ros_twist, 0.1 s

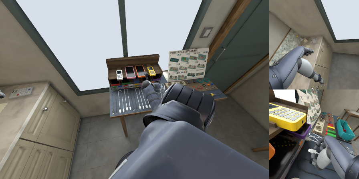R 309 -639 18, 29 -32 -90, -69 -73 4, 4, tips 18 33 107, 18 59 108, 6 45 63, -10 43 56, -22 42 51. L 608 60 454, 0 0 -100, -100 0 0, 96, tips 15 12 123, 21 -106 124, 4 -106 125, -13 -107 122, -28 -104 102. Base. Head -53 50. Camera 97 -61 691, 39 -51 -76, -79 -61 0

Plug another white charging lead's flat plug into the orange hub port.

right_twist: {linear: {x: 0.013, y: -0.016, z: -0.004}, angular: {x: 0.00, y: 0.00, z: 0.00}}
right_gripper: {position: 0.000}
right_thumb: {thumb_x: 0.000, thumb_y: 0.000, thumb_z: 0.000}
right_index: {index_x: 0.000, index_y: 0.000, index_z: 0.000}
right_middle: {middle_x: 0.000, middle_y: 0.000, middle_z: 0.000}
right_ring: {ring_x: 0.000, ring_y: 0.000, ring_z: 0.000}
right_little: {little_x: 0.000, little_y: 0.000, little_z: 0.000}
left_twist: {linear: {x: 0.000, y: 0.000, z: 0.000}, angular: {x: 0.00, y: 0.00, z: 0.00}}
left_gripper: {position: 0.096}
left_thumb: {thumb_x: 0.000, thumb_y: 0.000, thumb_z: 0.000}
left_index: {index_x: 0.000, index_y: 0.000, index_z: 0.000}
left_middle: {middle_x: 0.000, middle_y: 0.000, middle_z: 0.000}
left_ring: {ring_x: 0.000, ring_y: 0.000, ring_z: 0.000}
left_little: {little_x: 0.000, little_y: 0.000, little_z: 0.000}
cmd_vel: {linear: {x: 0.000, y: 0.000}, angular: {z: 0.00}}
head: {pan: 0.00, tilt: 0.00}
